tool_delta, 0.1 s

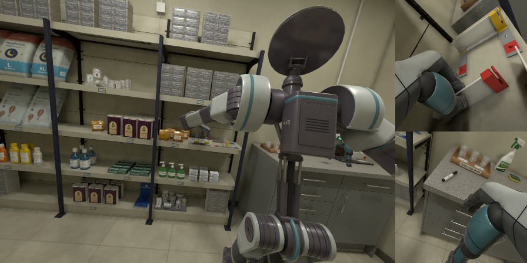R 935 246 848, -15 99 -3, 6 4 100, 119, tips 21 -14 152, 30 130 154, 6 130 155. L 126 356 1501, 3 98 17, -93 9 -35, 0, tips 22 -48 152, 30 -65 155, 8 -67 154. Base. Camera 403, 2 20 98, 99 -12 0

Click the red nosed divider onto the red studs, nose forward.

R500500500t500500500i500500500m500500500 L510484487501500505501t508452472i498535480m499517490 B500500500
